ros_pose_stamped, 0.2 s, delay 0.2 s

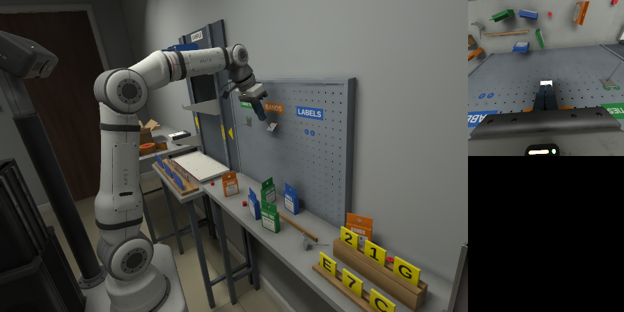R 582 178 342, 37 4 -93, -14 99 -1, 2. Base. Camera 170 -624 543, 32 88 -35, 92 -38 -13
pose: {position: {x: 0.5821, y: 0.1784, z: 0.3419}, orientation: {x: -0.069, y: 0.980, z: 0.009, w: 0.189}}
gripper: {position: 0.0019}
base: {forward: 0.0000, left: 0.0000, turn_left: 0.000}

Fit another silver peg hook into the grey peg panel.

pose: {position: {x: 0.5759, y: 0.1779, z: 0.3284}, orientation: {x: -0.066, y: 0.958, z: 0.016, w: 0.279}}
gripper: {position: 0.0000}
base: {forward: 0.0002, left: 0.0000, turn_left: 0.000}
